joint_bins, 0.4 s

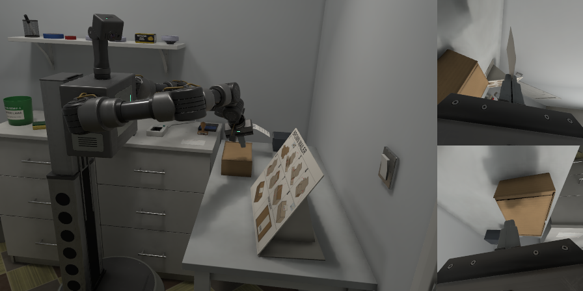R joints 102 14 -97 84 -55 7 76, 624 23 142, 24 48 -84, -97 6 -24, 0. L joints 72 63 -85 101 -1 9 -4, 655 263 161, 66 -73 -14, 20 -1 98, 0. Torso joints 723. Base. Camera 573 -1349 628, -4 94 -34, 100 5 4

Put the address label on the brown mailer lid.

128 128 128 128 128 128 128 0 125 116 121 177 132 66 128 1 128 128 128 128
